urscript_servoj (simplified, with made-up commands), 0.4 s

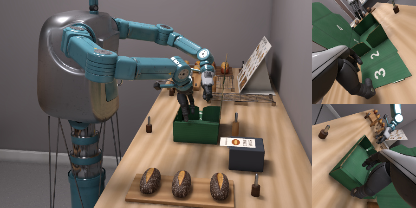R joints 85 61 -88 104 105 -50 -55, 479 -218 110, 18 -1 -98, 8 100 0, 70, tips 15 5 125, 22 90 126, 4 91 125. L joints 85 44 -98 81 123 -43 -61, 535 161 57, 4 -11 -99, -22 97 -12, 30, tips 16 -16 107, 16 -78 108, 6 -44 74. Torso joints 317. Base. Camera 589 -1724 593, -15 95 -28, 99 15 0
right: servoj([1.4759, 1.0644, -1.5337, 1.8188, 1.8249, -0.8798, -0.9547])
right: rq_move(69)
right: set_thumb([0.015, 0.005, 0.125])
right: set_index([0.022, 0.090, 0.126])
right: set_middle([0.004, 0.091, 0.125])
left: servoj([1.4870, 0.7650, -1.7171, 1.4071, 2.1523, -0.7434, -1.0694])
left: rq_move(175)
left: set_thumb([0.016, -0.016, 0.107])
left: set_index([0.016, -0.078, 0.108])
left: set_middle([0.006, -0.044, 0.074])
set_torso([0.317])
set_base([0.000, 0.000, 0.0000])

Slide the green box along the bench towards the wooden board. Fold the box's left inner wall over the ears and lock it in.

right: servoj([1.5158, 0.9739, -1.5811, 1.8420, 1.5601, -0.7897, -0.3294])
right: rq_move(68)
right: set_thumb([0.015, 0.005, 0.124])
right: set_middle([0.004, 0.089, 0.125])
left: servoj([1.4103, 0.7344, -1.7008, 1.3235, 2.1408, -0.7421, -1.1367])
